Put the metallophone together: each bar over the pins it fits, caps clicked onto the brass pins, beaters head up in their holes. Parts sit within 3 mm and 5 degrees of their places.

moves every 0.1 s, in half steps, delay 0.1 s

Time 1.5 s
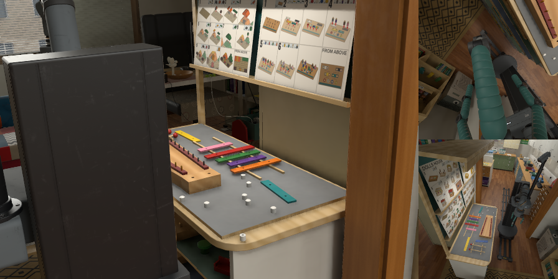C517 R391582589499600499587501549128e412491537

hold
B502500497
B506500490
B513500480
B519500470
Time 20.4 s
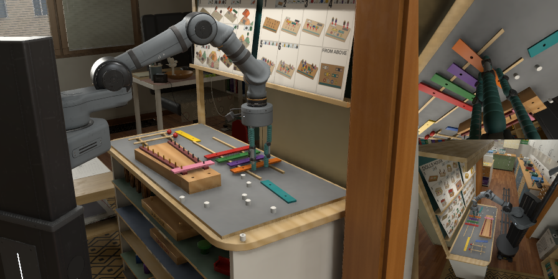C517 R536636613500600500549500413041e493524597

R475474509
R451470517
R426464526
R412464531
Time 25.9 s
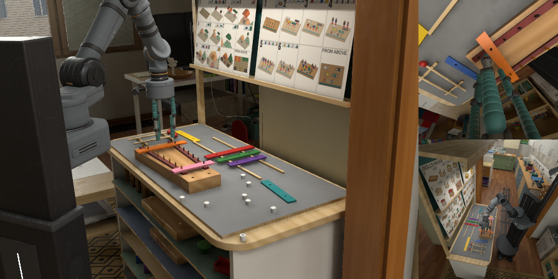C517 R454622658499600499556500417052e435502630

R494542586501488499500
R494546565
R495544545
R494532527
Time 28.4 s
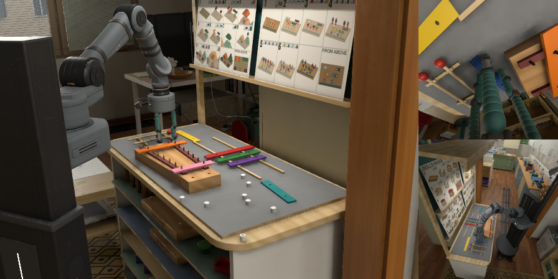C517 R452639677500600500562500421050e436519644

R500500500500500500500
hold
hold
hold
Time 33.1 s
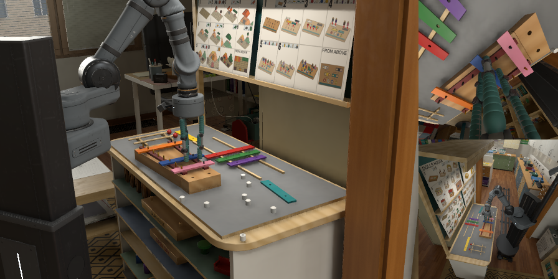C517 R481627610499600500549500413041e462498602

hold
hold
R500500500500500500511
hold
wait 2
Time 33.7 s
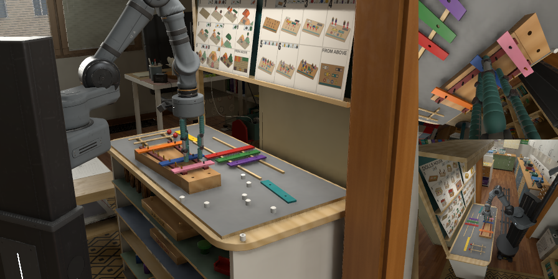C517 R481627610499600500549500413048e462498602

hold
hold
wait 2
R500486500
R500474500
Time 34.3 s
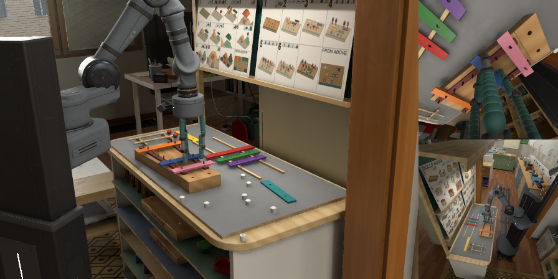C517 R481627610499600500549500413052e462498602

R504476502
R514486509
R538496525
R562502539
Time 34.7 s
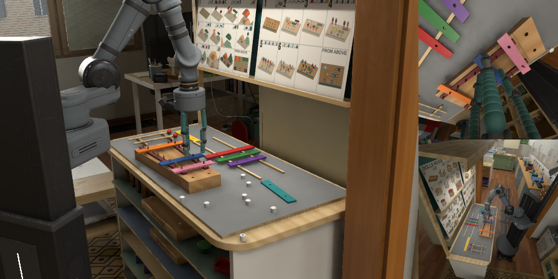C517 R485622613500600500549500413052e460496601

R575506545
R578512548
R577516549
R578518551
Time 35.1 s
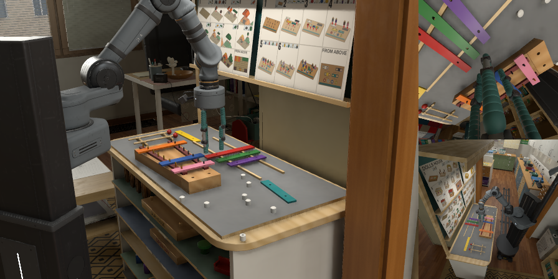C517 R502624623499600499549500413052e470505606

R576522552
R572526551
R561528542
R548526529
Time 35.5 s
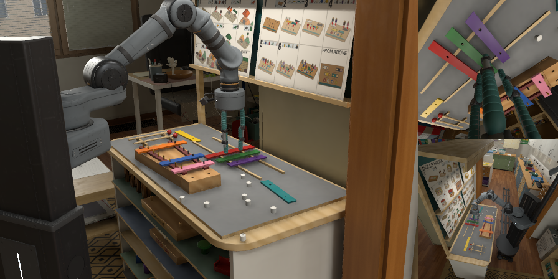C517 R517630634498600499549500413052e480518612

R532518517
R518508508
R508502503
R501502501
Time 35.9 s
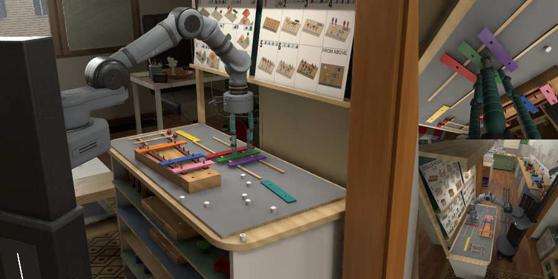C517 R522632636499600500549500413052e483522612

hold
hold
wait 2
R500502503
R500504503
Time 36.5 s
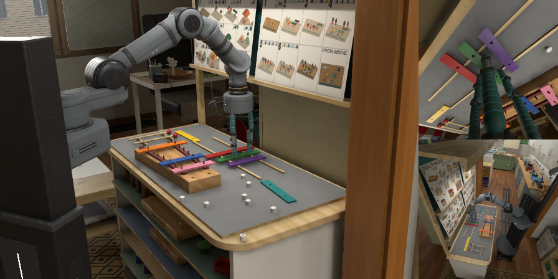C517 R522633636499600500549501413052e483522613

R499508501
R500510500
R500510500
R500510500
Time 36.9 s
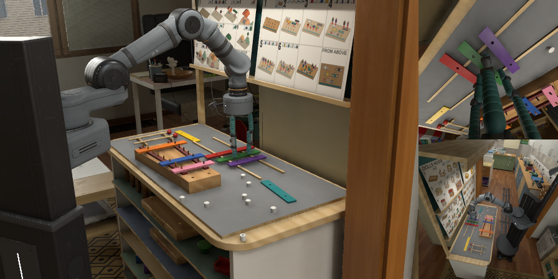C517 R522634637499600500549501413052e483524613

R500510500
R500510500
R500510500
R500508500
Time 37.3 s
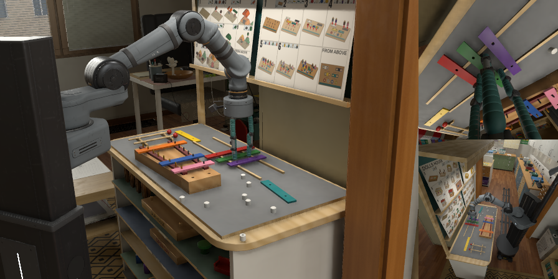C517 R522637637499600500549501413052e484525613

hold
hold
hold
R500500500499500499481
hold
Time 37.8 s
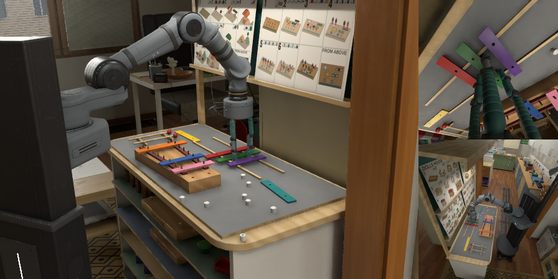C517 R522637637499600500549501413052e484525613

hold
hold
hold
hold
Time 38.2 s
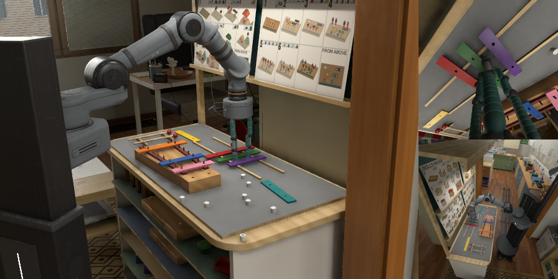C517 R522637637500600500549500413042e484525614

hold
hold
hold
hold
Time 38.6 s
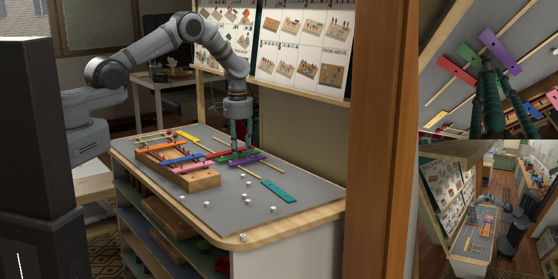C517 R522637637500600500549500413041e484525614

R499488499
R496474498
R485468498
R468466497
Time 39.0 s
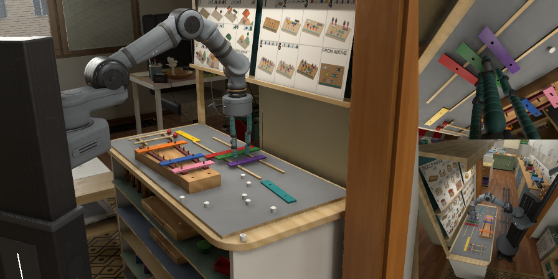C517 R521634637500600500549500413041e483523613

R441460494
R417456488
R402462483
R398470479
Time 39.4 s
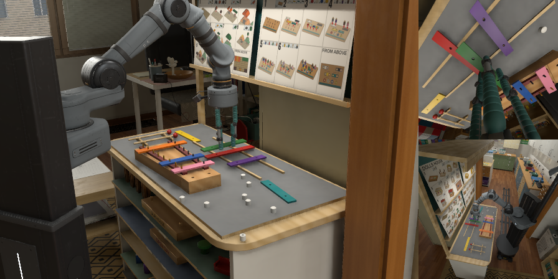C517 R504624634501600500549500413041e469507612

R396480477
R395490473
R395496470
R400498472
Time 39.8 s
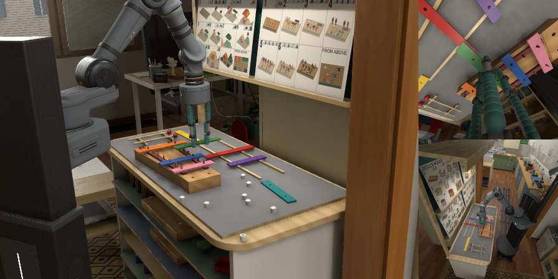C517 R481621628501600500549500413041e455497610

R413500478
R433500482e456488499
R457498488
R476498494
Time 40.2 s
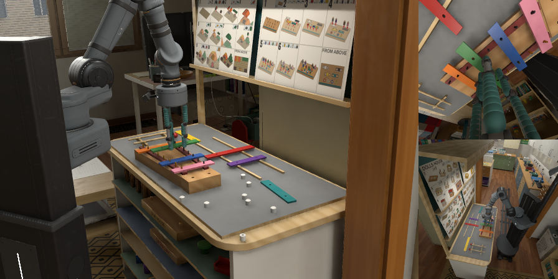C517 R467621624500600500549500413041e447494610

R490500498
hold
hold
hold
hold
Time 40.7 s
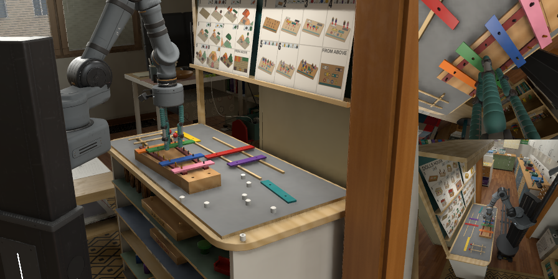C517 R465621624500600499549499413041e444494610

hold
R499504499
R499508499
R500508500
R500508500
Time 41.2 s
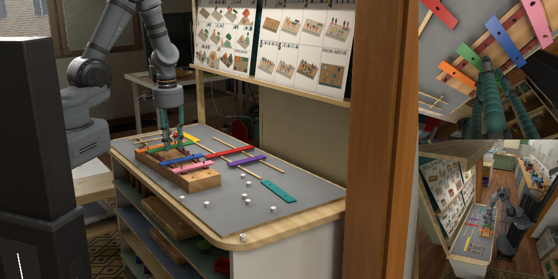C517 R465623624500600499549499413041e445495610

R500508500
R500508500
R500510500
R500510500
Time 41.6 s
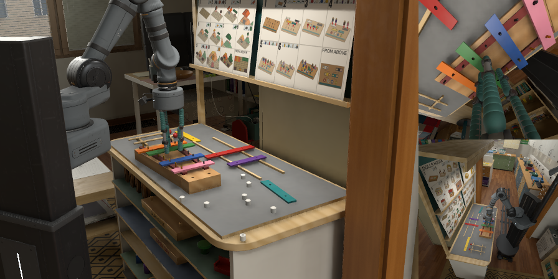C517 R465625624500600499549499413041e447496611

R500508500
R500508500
R500508500
R500506500503500500500
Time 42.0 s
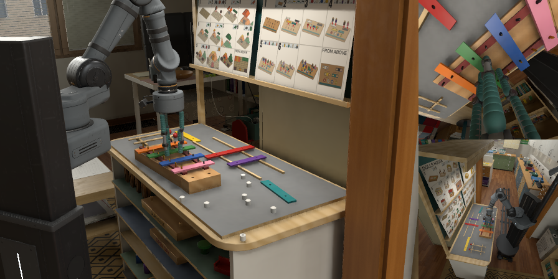C517 R465627624500600499549499413041e448497612

hold
hold
R500500500
hold
R500500500500500500511
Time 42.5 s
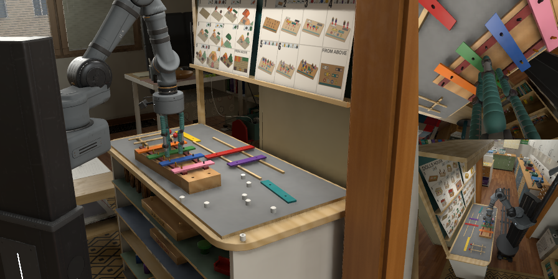C517 R465627624500600500549500413041e449498612

hold
hold
hold
hold
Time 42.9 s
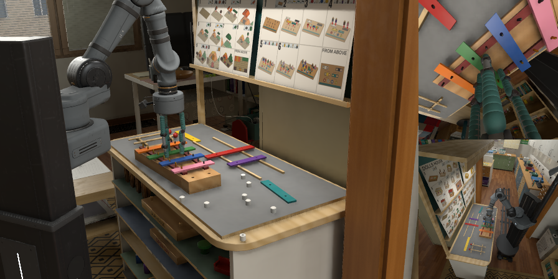C517 R465627624500600500549500413052e449497612

hold
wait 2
R500486500
R501472501
R510474505
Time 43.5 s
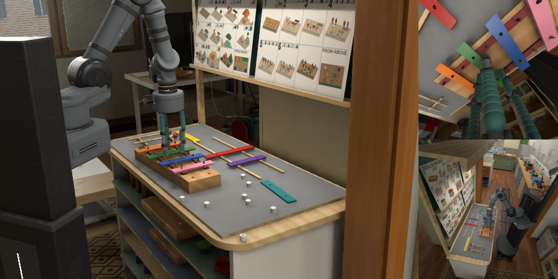C517 R465624624500600501549500413052e447495611

R522486510
R550496525
R576504539
R591510545
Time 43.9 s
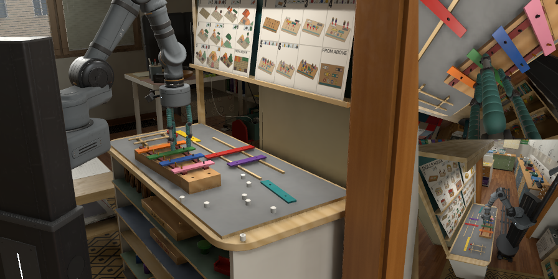C517 R473622628500600500549500413052e448496611

R594514548500500500500
R594516550
R592520549
R591524547
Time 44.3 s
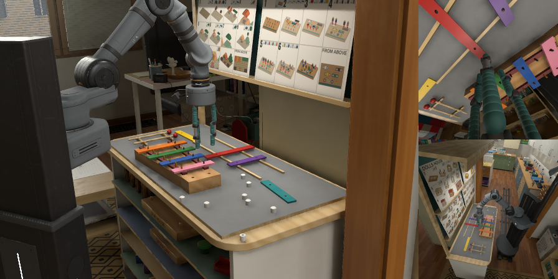C517 R493625639499600499549500413052e461505616

R588528544
R576526537
R561522526
R540514515
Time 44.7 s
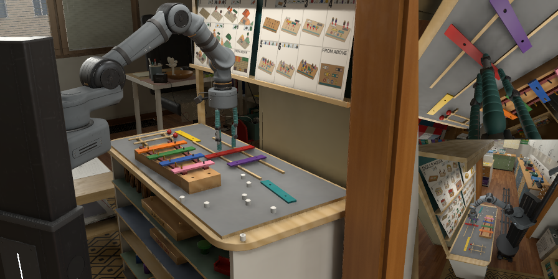C517 R511631647499600499549500413052e473519620

R522508507
hold
R503500503
R501500501
